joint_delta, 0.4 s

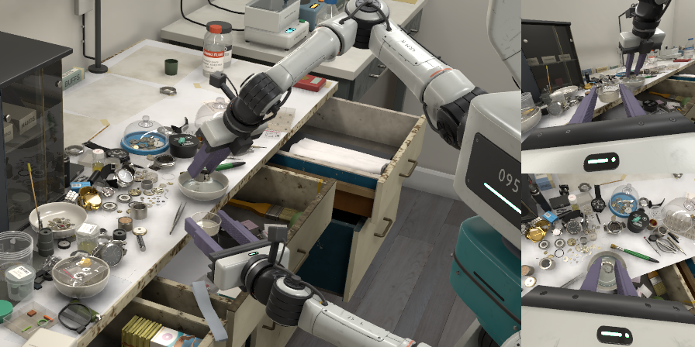R joints -26 108 16 113 -114 81 107, 425 -554 55, 19 -54 -82, -94 -33 0, 31. L joints 43 -12 -55 60 -72 27 -79, 494 -332 67, 18 -98 0, -98 -18 0, 53. Torso joints 262. Camera 967 892 850, -37 -81 -46, -92 38 8

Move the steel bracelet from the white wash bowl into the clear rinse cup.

R598437491566477516353495 L500500500500499499500496
